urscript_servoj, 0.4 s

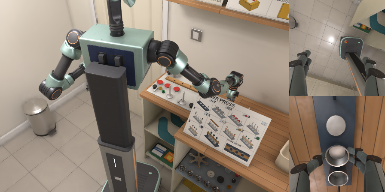R joints 13 43 55 42 -77 -4, 424 -595 50, 0 0 -100, 94 -33 0, 51, tips 0 -35 145, 12 33 147, -12 34 146. L joints -39 26 138 20 -95 109, 214 282 127, 0 0 -100, 0 -100 0, 126, tips 0 75 145, 12 -74 147, -12 -74 147. Torso joints 931. Base. Camera -882 -474 1203, 70 26 -66, 33 -94 -3
servoj([0.2309, 0.7423, 0.9592, 0.7404, -1.3427, -0.0688]) # right
rq_move(152) # right
set_thumb([0.000, -0.035, 0.145]) # right
set_index([0.012, 0.033, 0.147]) # right
set_middle([-0.012, 0.034, 0.146]) # right
servoj([-0.6878, 0.4493, 2.4154, 0.3434, -1.6662, 1.9021]) # left
rq_move(0) # left
set_thumb([0.000, 0.075, 0.145]) # left
set_index([0.012, -0.074, 0.147]) # left
set_middle([-0.012, -0.074, 0.147]) # left
set_torso([0.931])
set_base([0.000, 0.000, 0.0000])

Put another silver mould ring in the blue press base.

servoj([0.2250, 0.7439, 0.9695, 0.7422, -1.3457, -0.0621]) # right
rq_move(154) # right
set_thumb([0.000, -0.036, 0.145]) # right
set_index([0.012, 0.034, 0.147]) # right
set_middle([-0.012, 0.035, 0.146]) # right
servoj([-0.6880, 0.4520, 2.4148, 0.3458, -1.6649, 1.9040]) # left
set_base([0.000, 0.000, -0.0005])
